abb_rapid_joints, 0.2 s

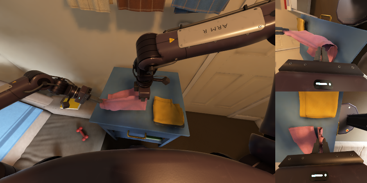R joints 126 18 -114 115 -65 27 98, 394 -34 173, 0 0 -100, -100 5 0, 9. L joints 74 80 -85 108 -56 38 128, 416 219 111, -4 -77 -64, -6 64 -76, 2. Torso joints 683. Base. Camera 129 1 586, 60 -1 -80, -2 -100 0
T_ROB_R: MoveAbsJ [126.3,18.4,-114.0,114.7,-65.0,26.5,97.6], vmax, fine, tool0;
T_ROB_R: g_MoveTo 8.8;
T_ROB_L: MoveAbsJ [73.6,79.6,-84.9,108.3,-55.7,38.1,127.5], vmax, fine, tool0;
T_ROB_L: g_MoveTo 2.2;
Set_torso [683.1];
Set_base [0.0,0.0,0.0];

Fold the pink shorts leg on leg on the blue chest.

T_ROB_R: MoveAbsJ [125.9,18.0,-114.8,112.7,-65.0,26.6,95.7], vmax, fine, tool0;
T_ROB_R: g_MoveTo 4.5;
T_ROB_L: MoveAbsJ [73.5,78.1,-84.7,106.6,-56.2,38.3,130.5], vmax, fine, tool0;
T_ROB_L: g_MoveTo 4.4;
